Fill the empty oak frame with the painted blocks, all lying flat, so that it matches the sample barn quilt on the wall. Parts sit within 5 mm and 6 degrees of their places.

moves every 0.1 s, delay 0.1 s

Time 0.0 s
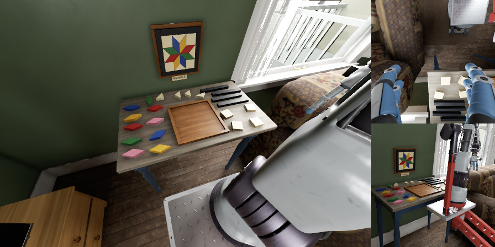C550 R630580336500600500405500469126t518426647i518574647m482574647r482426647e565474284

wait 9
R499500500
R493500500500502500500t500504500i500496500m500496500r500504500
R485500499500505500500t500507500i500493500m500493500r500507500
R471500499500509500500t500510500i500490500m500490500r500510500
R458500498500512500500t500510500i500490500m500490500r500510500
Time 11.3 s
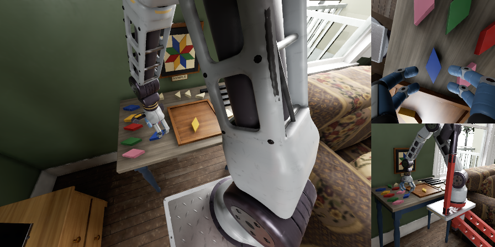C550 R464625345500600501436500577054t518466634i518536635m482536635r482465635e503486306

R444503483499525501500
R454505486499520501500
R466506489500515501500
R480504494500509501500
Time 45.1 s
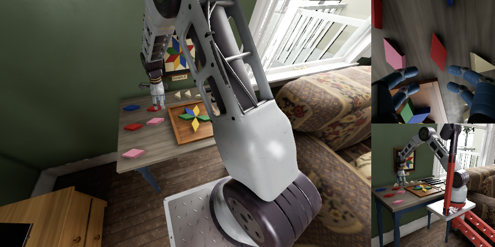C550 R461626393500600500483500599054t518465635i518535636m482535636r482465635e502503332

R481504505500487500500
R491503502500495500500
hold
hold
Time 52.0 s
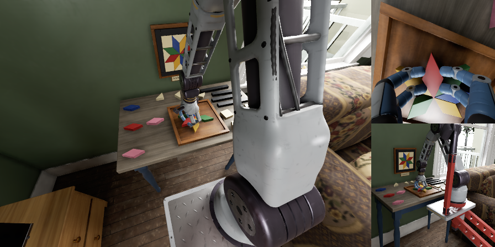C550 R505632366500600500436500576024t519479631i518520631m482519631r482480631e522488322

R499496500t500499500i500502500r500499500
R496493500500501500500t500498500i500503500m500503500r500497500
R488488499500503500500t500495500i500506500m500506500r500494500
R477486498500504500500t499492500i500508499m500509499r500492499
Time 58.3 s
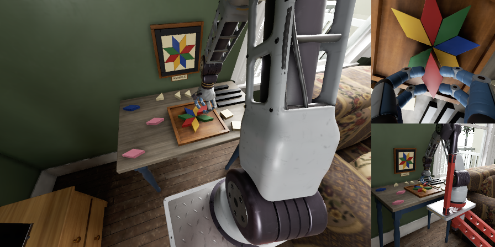C550 R527626383500600500436500576025t519478631i518520631m482518631r482480631e535489326

hold
hold
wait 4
R499501500
R499504500
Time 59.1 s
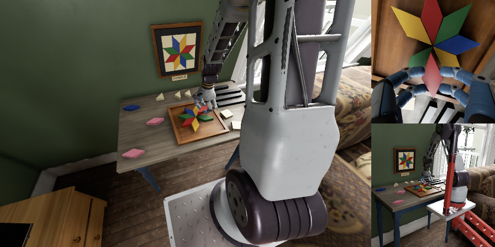C550 R527626383500600500436500576025t519478631i518520631m482518631r482480631e535489326

R499507501500501500500
R499510501
R498510501
R499509500
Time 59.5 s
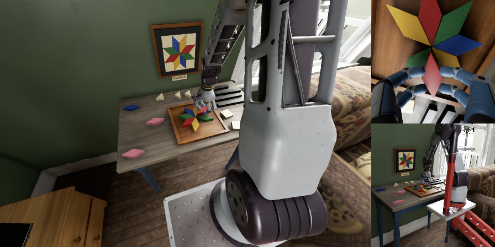C550 R526629384500600500436500577025t519478631i518520631m482518631r482480631e534490328

R498507499
R498504498
R498502498
R498501498
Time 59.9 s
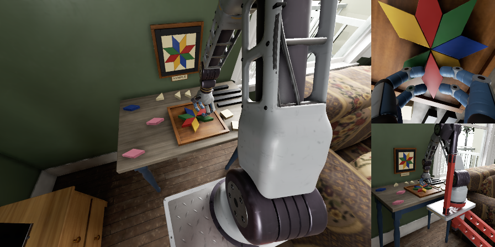C550 R526632383500600500436500577025t519478631i518520631m482518631r482480631e534492330

hold
Ri501478487m501480489r501523486
R500501500
hold
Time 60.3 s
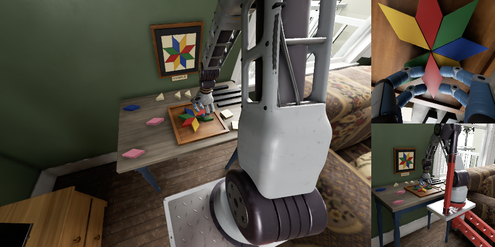C550 R525632383500600500436500577025t519478631i518520631m482518631r482480631e533492330

R500500500
hold
Rt499510494i501483491m501485492r501518490
Rt500504499i500494498m500494498r500507498
R500499500t500499500i500500501m500500501r500500501
R500498500i500501500m500501500r500499500
R500498500t500498500
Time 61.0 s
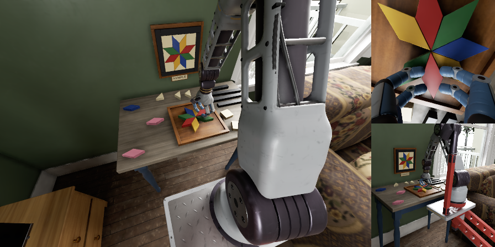C550 R525632383500600500436500577025t519478631i518520631m482518631r482480632e533492330

R499496500t500498500i500502500m500502500r500498500
R496493501500501500500t500496500i500505500m500506500r500495500
R486488502500502500500t500494499i500508499m500509499r500492499
R474485503500503500500t499491501i500511499m500512499r500490499
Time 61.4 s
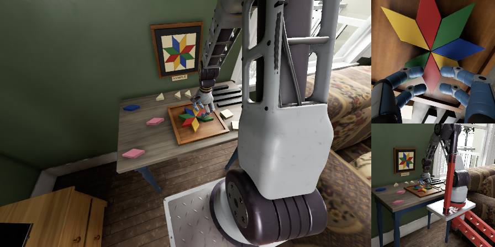C550 R524630383500600500437500577030t519476631i518521631m482520631r482478632e533491329

R459488505500505500500t499490506i500512504m500512504r500489504
R447494508500506500500t499494505
R441498508500507500500t500497503
R439500508500508500500
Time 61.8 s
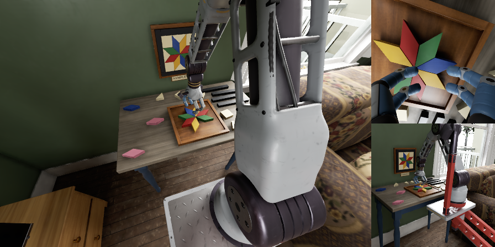C550 R507626385500600500442500582053t518465635i518534634m482534634r482466634e525491327

R437501509500508501500
R437500509500507501500
R438500508500507501500
R438500508500507500500
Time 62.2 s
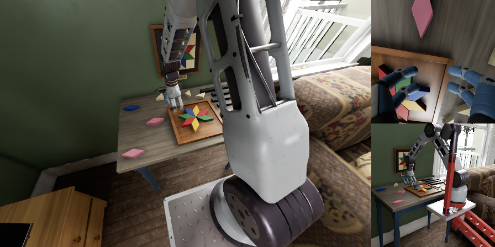C550 R480625388500600500452500588055t519465636i518536635m482535635r482465635e511497329

R438500508500508500500
R438500508500508501500
R438501509500507501500
R438501509500507501500
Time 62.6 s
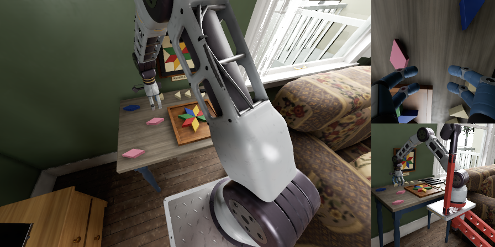C550 R453625391501600500463500593055t519465635i518536635m482535635r482465635e496506331

R440501508500507501500
R444502507501507501500
R454505506501506500500
R466505505500504500500
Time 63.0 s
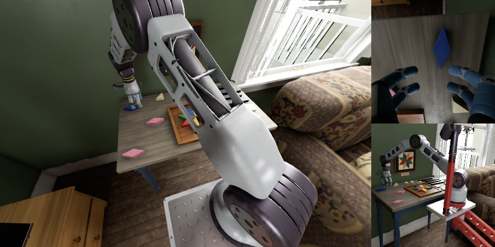C550 R426626395500600500473500596055t519465635i518536635m482535635r482465635e483520333

R481504503500502501500
R492503501
hold
hold
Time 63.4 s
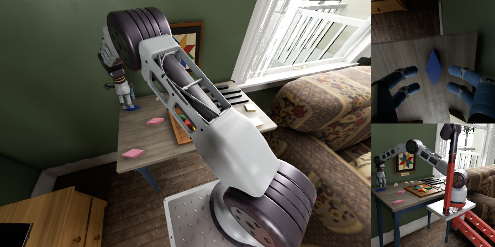C550 R416628396500600500477500597055t519465635i518536635m482535635r482465635e477528334

hold
hold
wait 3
R499502500t500504495i500496495m500497495r500503495
R499505501t500506495i500495495m500495495r500505495
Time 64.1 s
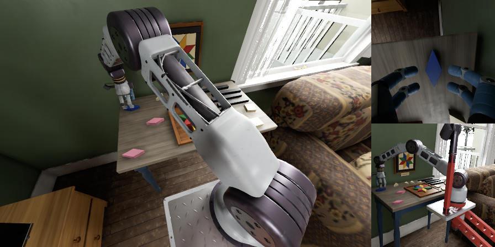C550 R416628396500600500477500597055t519465635i518536635m482535635r482465635e477528334

R499510501500499500500i500495496m500495496r500505496
R500513500t500502499i500496499m500495499r500505499
R500515500i500495500m500495500r500505500
R500515500i500495500m500495500r500505500
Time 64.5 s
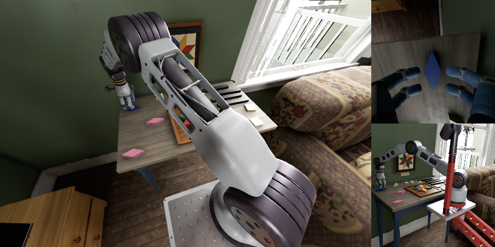C550 R416631396500600500476500597044t519470631i518530631m482530630r482470631e476530335

R500511500t500501500i500495500m500495500r500505500
R500506500t500504500i500495500m500495500r500505500
R500503500t500506500i500495500m500495500r500505500
Ri500495500m500495500r500505500
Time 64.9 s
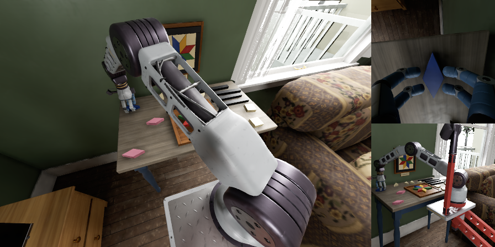C550 R416636396500600500476500597037t519471631i518525631m482524630r482476631e475532336

Rt500504500i500495500m500495500r500505500
Rt500503500i500495500m500495500r500505500
Rt500504500i500498500m500495500r500501500
Rt500504500i500501500m500501500r500500499
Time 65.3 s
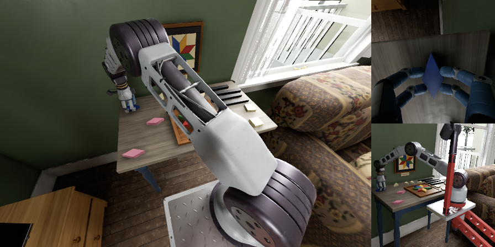C550 R416636396500600500476500597027t519477631i518520631m482519631r482480631e475532336

R500500500t500500499i500499499m500499499r500502499
R500496500t500505497i500491496m500491496r500509496
R500491500t500509494i500483491m500483491r500516492
R502482499
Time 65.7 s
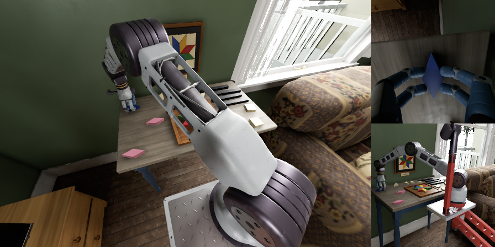C550 R416636396500600500476500597025t519478631i518520631m482519631r482480631e476532336

R506475498500502500500t500509495i500484492
R517475495500505500500m500484492
R529481491500508500500
R543488486500513500500
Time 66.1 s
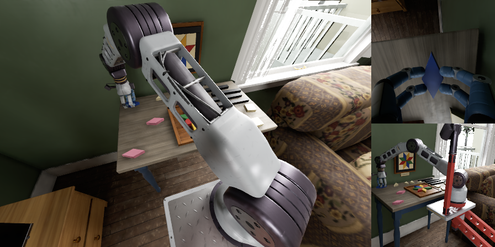C550 R420627395500600500479500598025t519478631i518520631m482519631r482480631e479524333

R553495483500516500500
R559499481499517499500
R560500480499518499500t500511495i500482491m500482491r500519490
R561500481500518500500t500512493i500480489m500481489r500521488
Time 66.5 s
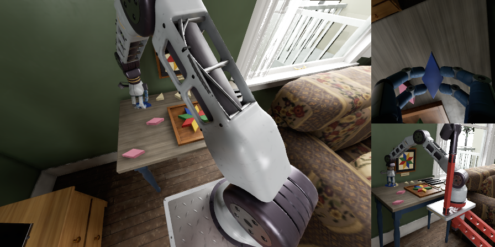C550 R442624388500600500502500600025t519478631i518520631m482519631r482480631e491507329

R561499481500518500500t500513493i500478488m500479488r500523487
R561499480499518499500
R561500480499518499500t499513493
R561500481500517499500
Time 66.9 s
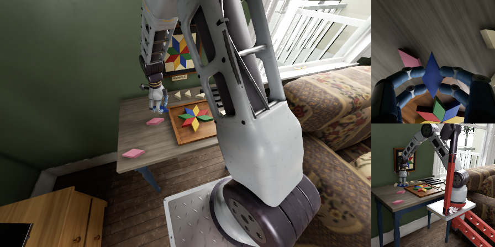C550 R469624380499600500529500596024t519479631i518519631m482518631r482479631e506495324

R561500481500517499500
R561500480500518499500
R561500480500518500500
R559500481499517500500
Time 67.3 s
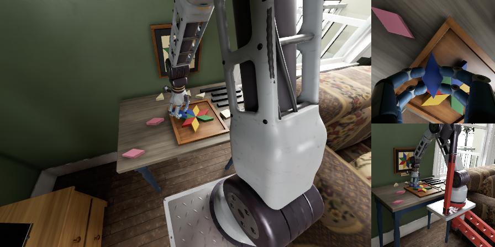C550 R496624372500600500554500584025t518479631i518520631m482519631r482480631e520487319

R556501482499516499500
R546503485500514499500
R534504489500510499500
R520504494500506499500
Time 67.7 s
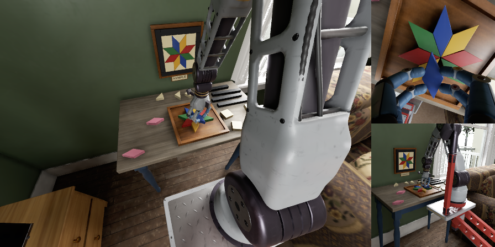C550 R520625364499600500573500569025t518479631i518520631m482519631r482480631e532482315

R509503498
hold
R500500500
hold
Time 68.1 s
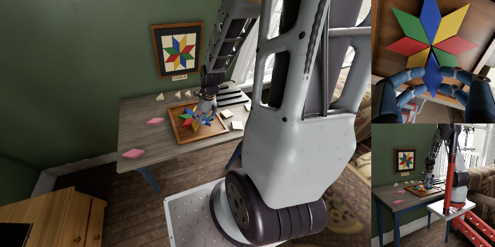C550 R525626363500600500576500565025t518479631i518520631m482519631r482480631e534482315

R500500500
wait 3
R500502500
R499504500
R499507501500501500500
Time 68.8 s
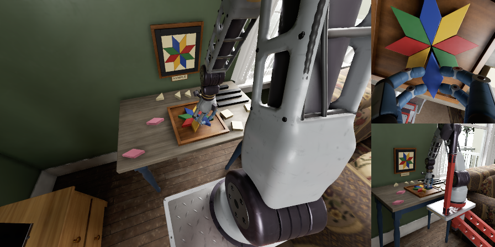C550 R525626363500600500576500565025t518479631i518520631m482519631r482480631e534482315

R500510501
R500511501
R499510501
R498506502
